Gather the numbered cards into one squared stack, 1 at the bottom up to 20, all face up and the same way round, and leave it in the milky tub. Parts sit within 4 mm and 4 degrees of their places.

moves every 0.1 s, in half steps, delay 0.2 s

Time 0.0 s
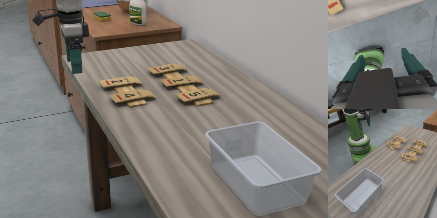C526 R437618566500600500530500405094e356567539

hold
B501498500
B504491502
B509482503
B514473504
B517466506
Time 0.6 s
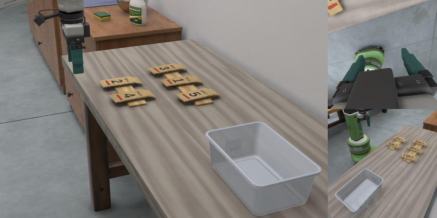C526 R440617564500600500530500405094e359567536

B520459508
B524453508
B527447509
B529443510
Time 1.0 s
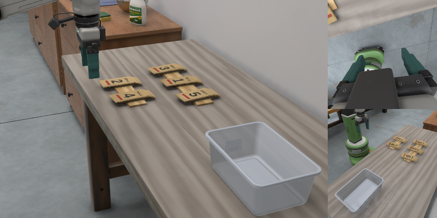C526 R454617553500600500532500405094e374567524

B530441510
B530440510
B530440510
B530441510
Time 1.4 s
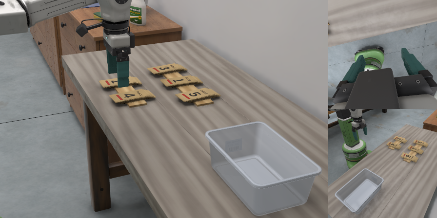C526 R473618540500600500535500406094e391567511

B529444510
B527448509
B524453508
B520459507
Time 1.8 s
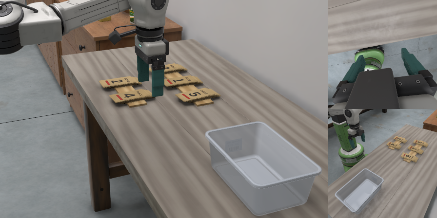C526 R495618526500600500538500407094e414567494

B516466506
B513474504
B509483503
B504492501
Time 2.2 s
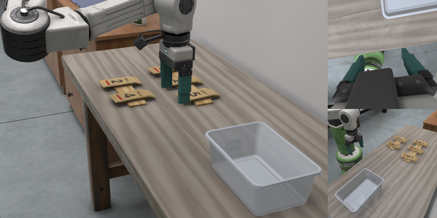C526 R511618516500600500540500408094e433567481

hold
hold
hold
hold
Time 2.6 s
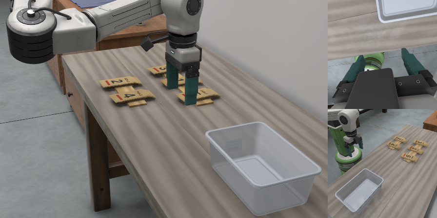C526 R512618515500600500540500408094e435567479

R500506500e500506500
R500520500e500520500
R500536500e500536500
R500548500e498546501
R500552500e499548503
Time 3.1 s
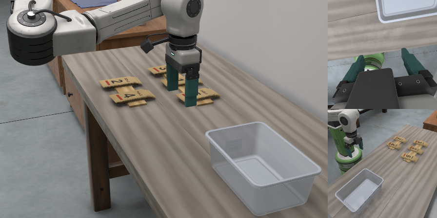C526 R512620515500600500540500408094e435569479

R500544500e498544501
R498540501e500542500
R498534501e501538497
R500524500e501530497
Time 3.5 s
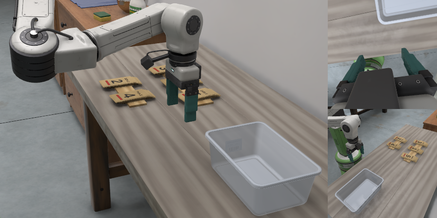C526 R513630515500600500540500408094e434579480

hold
R500500500
hold
hold
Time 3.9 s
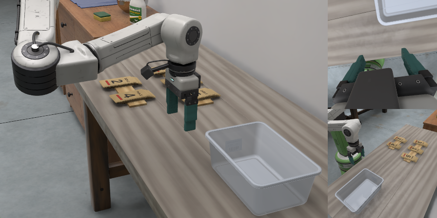C526 R512635515500600500540500408094e434585479

hold
E507504
E529515
E557530
E578541
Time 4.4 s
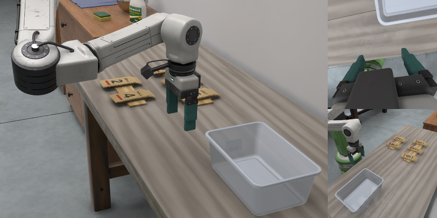C526 R512635515500600500540500408094e434585479

E578541
E557530
hold
hold
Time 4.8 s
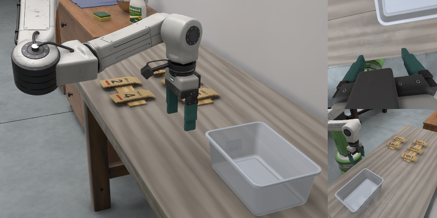C526 R512635515500600500540500408094e434585479

hold
hold
hold
hold
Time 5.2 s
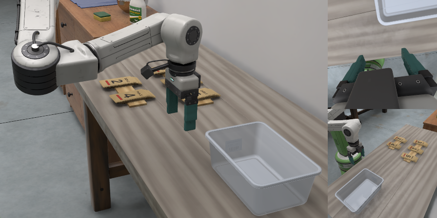C526 R512635515500600500540500408094e434585479

R500500512500500500482
R501502528
R500504550e524500503
R500506566e536482499
R501508586e548488504
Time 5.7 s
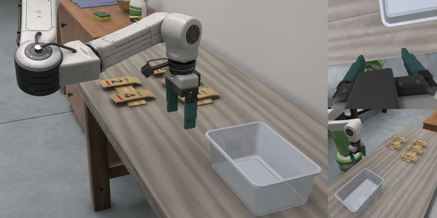C526 R512636521500600500540500408086e437585480

R501508600e559510518
R500510606e565526528
R500510606500502500500e569528534
R502510606e577506531
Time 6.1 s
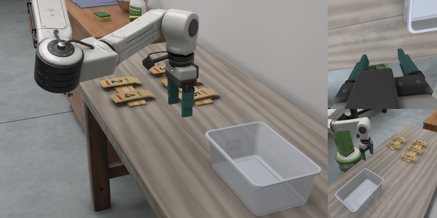C526 R512637541500600500540500408076e449586483

R502510606e585490533
R502508606e584502543
R500508608e578520555
R500510608502502500500e574526563
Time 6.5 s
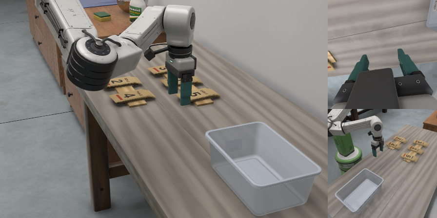C526 R513639560500600499539499408076e462587489

R502510606
R502510604e577504571
R502508604e581486573
R502508606e573494582
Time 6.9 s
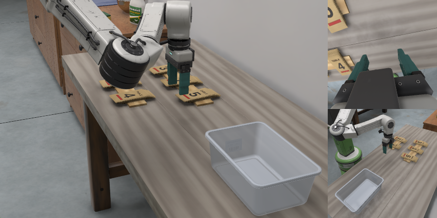C526 R513642583500600500538500408076e479591502

R502510608e561510590
R502510606
R502510604500502500500
R502508606
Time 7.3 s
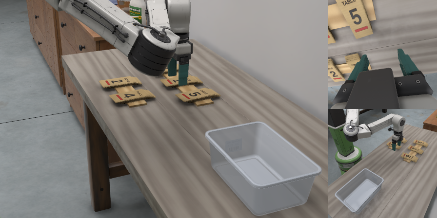C526 R513644606500600500538500408076e494591520

R500510606e535506599
R500510606e529500597
R502508606e523500599
R502508606e515500600
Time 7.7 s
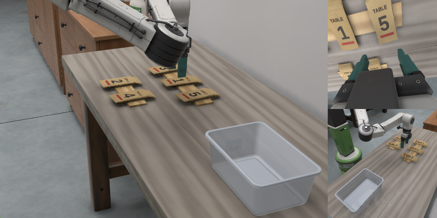C526 R513646629499600499537499407076e503593541

R502512602502502498500e509498598
R501514586e505496584
R502514568
R501512542
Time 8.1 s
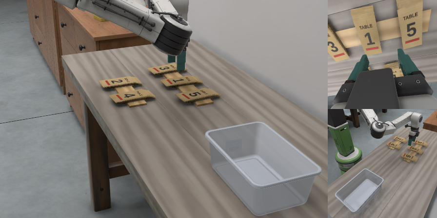C526 R513648651500600500536500407076e506593563

R501510522
R500506508
R500502502500500500500
R500500498
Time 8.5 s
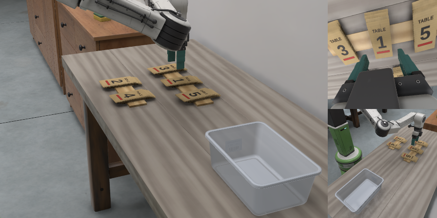C526 R513651659500600500536500407076e506593573

hold
hold
hold
R502512502
R508530504
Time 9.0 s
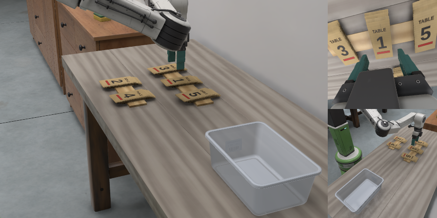C526 R513651659500600500536500407076e506593573

R512554504
R514566504500502500500e488520510
R510554504
R506532502
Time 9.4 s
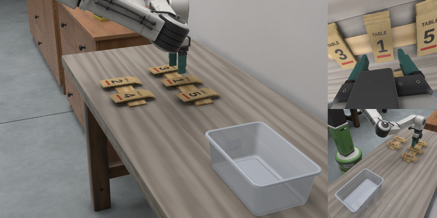C526 R515659660500600500536500407076e504596575

R502520500
R500514500500500500497
R498508500
hold
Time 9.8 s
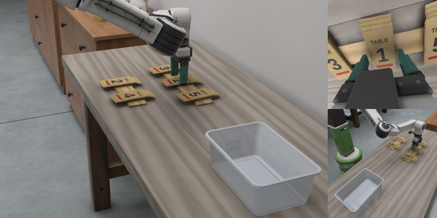C526 R516667660500600500536500407076e503598576

R500500500500500500497
R500500500
R500500500500500500497
hold
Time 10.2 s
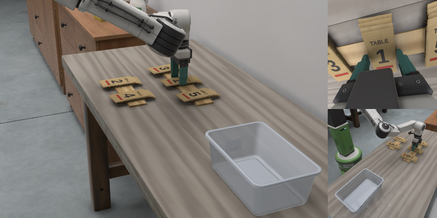C526 R516667660500600499536500407070e502599576

R500498500500500500497
hold
hold
hold
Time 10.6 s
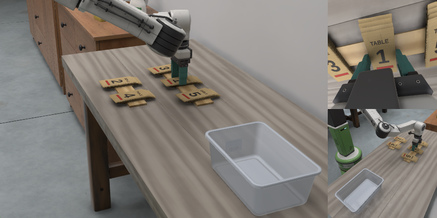C526 R516667660500600499536500407066e502599576

R498492494
R494484486
R487482466
R478486445
R469492423500498500500e493510416
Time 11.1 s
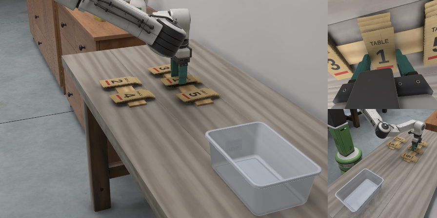C526 R515666659500600500536500407066e503598575

R463496407500496500500e489510402
R460498399500496500500e480512399
R458500399e474512399
R458500399500498500500e471506401
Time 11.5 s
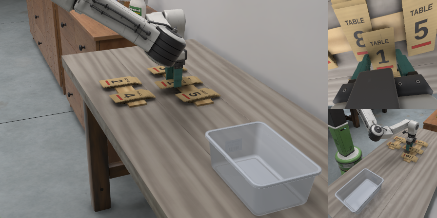C526 R509664644500600500537500407066e502601558

R461500401500496500500
R467500415
R474500433
R482500457
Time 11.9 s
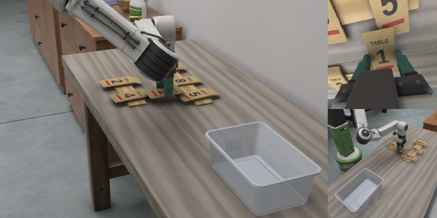C526 R501664622501600501539501408066e495602536

R489500474
R496500488
hold
hold
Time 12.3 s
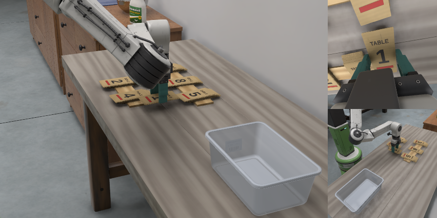C526 R497664612501600501539500408066e490602526

hold
R509500480
R520502455
R532508431500498500500e480472443
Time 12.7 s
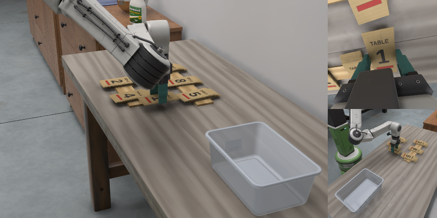C526 R497664611500600500540500408066e490602526

R535518423
R526526441
R513530472
R504524492
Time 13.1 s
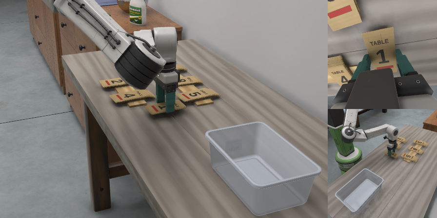C526 R504667597500600500540500408066e486597515

R500514498498500500510
R500508500
R500504502
hold
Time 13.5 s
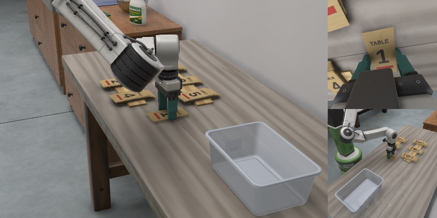C526 R505671595500600500540500408066e484598513

hold
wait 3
R498486502
R494474506
R481464525
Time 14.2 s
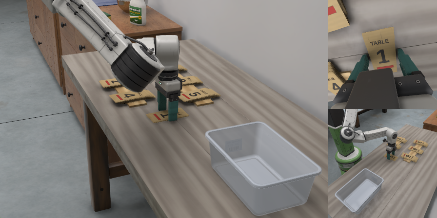C526 R505671595500600500540499408076e484598513

R467462543
R450470568e526516549
R439482582500502500500e526528569
R433494590e523538581
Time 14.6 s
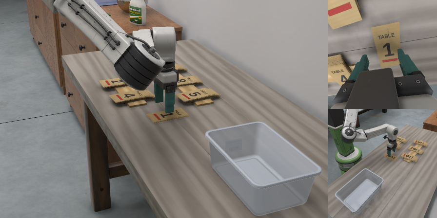C526 R501665600500600500540500408076e487598516

R431498590e519540589
R431500590e513540594
R431500590e505540598
R431500590e499536600
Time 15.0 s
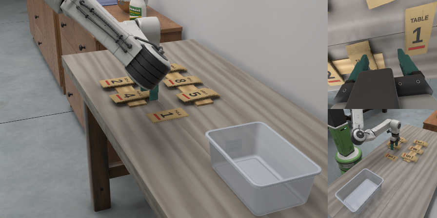C526 R485662621500600499539499408076e492607538

R431500588500502500500e510516604
R431500588e518500607
R433500588e506504606
R443498576502500500500e491510588
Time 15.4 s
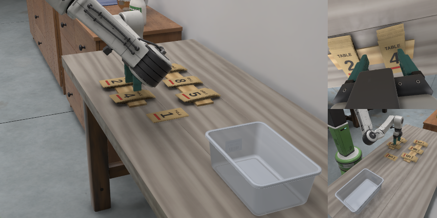C526 R472663637500600499539499408076e493612555

R454498560e484510567
R471500539e489506542
R483500523
R492498510
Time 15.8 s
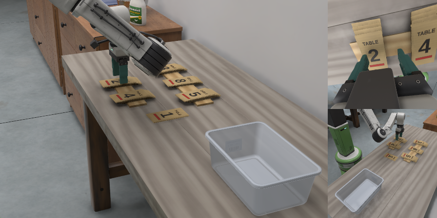C526 R460662653500600499538499408076e492613575

hold
R500500500
hold
R500502500
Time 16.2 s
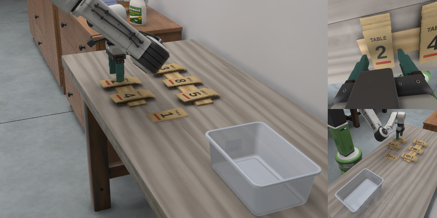C526 R457662656500600500538500408076e491613579

R502512504500502500500
R502522506
R500522504500502500500
R498516500500502500497
R500508500
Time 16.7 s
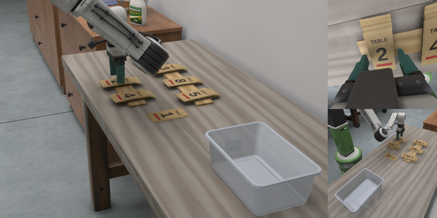C526 R458666657500600500538500407076e490614579

R500504500
hold
R500500500
R500498500500500500497
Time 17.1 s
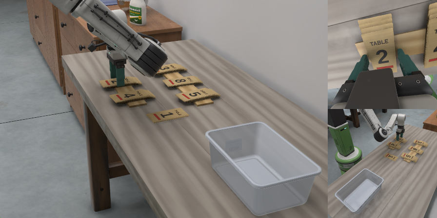C526 R457668657500600500537500407073e489615578

hold
R500500500500500500497
R500500500
R500500500500500500497
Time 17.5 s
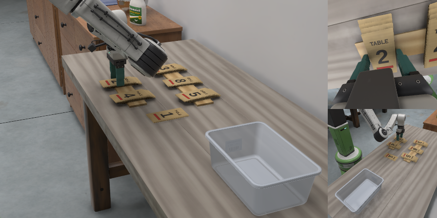C526 R457667657500600500537500407067e489615578

hold
hold
R502492496
R508484490
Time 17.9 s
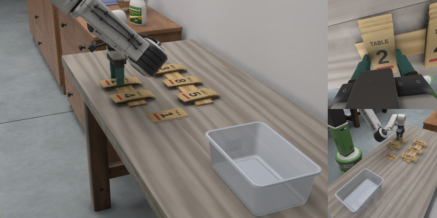C526 R458668657500600500537500407065e489615578

R521482473
R535484457e518486449
R548490438500498500500e521482427
R557496426e519480411
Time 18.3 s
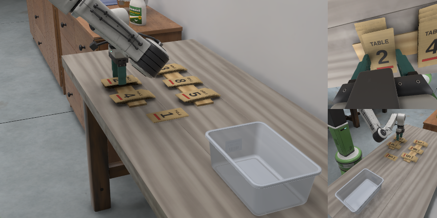C526 R462664652500600500537500407065e492613572

R561498420e515478403
R561498420500498500500e511474406
R561500420e507470406
R563500420498498500500
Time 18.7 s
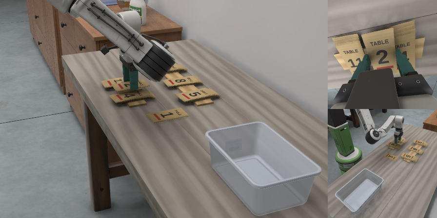C526 R473664638500600500538500407065e495610558

R563500420
R559500422500498500500
R552498432
R540498447
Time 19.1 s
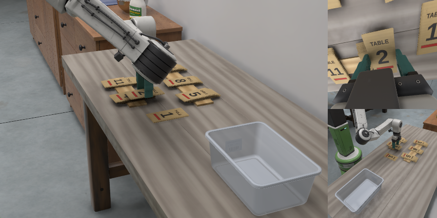C526 R488664619500600500539500408065e494602534

R527500465e499478470
R515500479498500500500e501484484
hold
R502500498
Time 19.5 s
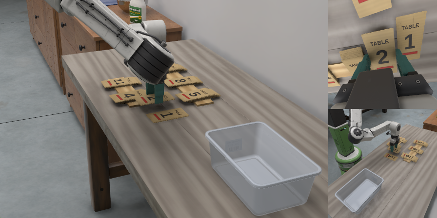C526 R494664611500600500540500408065e493598526

hold
hold
R511498482
R527500459
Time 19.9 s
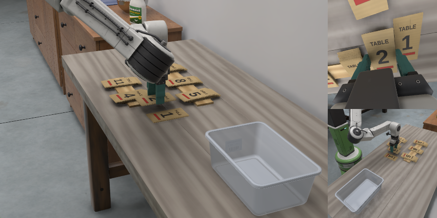C526 R495664610500600500540500408065e493597525

R540506437
R546514428
R534522447
R517528473
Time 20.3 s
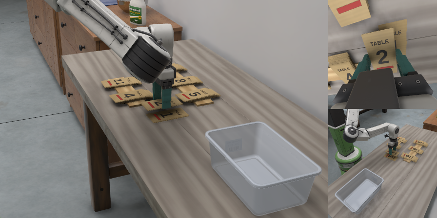C526 R502665599500600500540500408065e489593515

R506522492
R502514496500500500510
R500506500
R500504500
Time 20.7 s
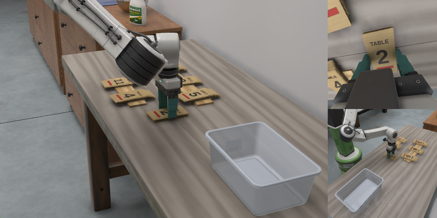C526 R505670595500600500540500408065e487594513

hold
hold
hold
hold
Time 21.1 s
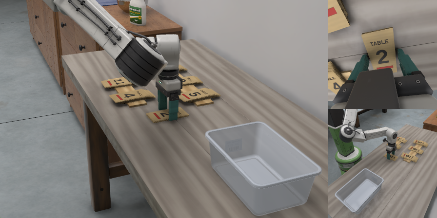C526 R505671595500600500540500408075e487594513

hold
R498486504e508490500
R498474510e512486504
R499466530e523490519
R500466552500498500500
R499474580
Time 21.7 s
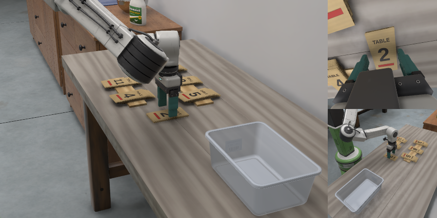C526 R505666598500600500540500408075e490593515

R497484598500498500500
R498494608500498500500e544516601
R498498608e538512603
R500498608500498500500e530510603
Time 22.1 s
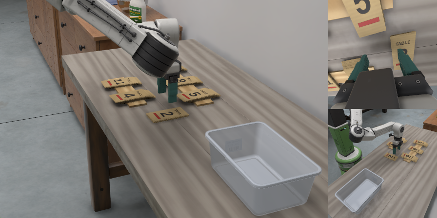C526 R504663618500600500541500409075e498595533

R498498608502496500500e524508605
R498500608e520502605
R498500608502498500500
R500498608500498500500
